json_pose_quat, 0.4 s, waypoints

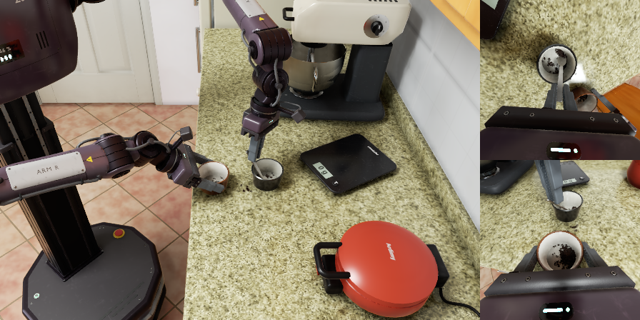R 452 226 35, 43 66 -62, 84 -54 0, 83. L 510 319 76, 0 -21 -98, 14 -97 21, 11. Camera 962 -299 762, -46 57 -68, 77 64 2
{"right": {"position": [0.452, 0.226, 0.035], "rotation": [0.209, -0.790, -0.430, -0.385], "gripper": 0.083}, "left": {"position": [0.510, 0.319, 0.076], "rotation": [0.108, 0.992, 0.072, -0.006], "gripper": 0.011}}

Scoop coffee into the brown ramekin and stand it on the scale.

{"right": {"position": [0.453, 0.226, 0.035], "rotation": [0.210, -0.789, -0.429, -0.386], "gripper": 0.070}, "left": {"position": [0.509, 0.323, 0.080], "rotation": [0.070, 0.997, 0.014, -0.028], "gripper": 0.000}}
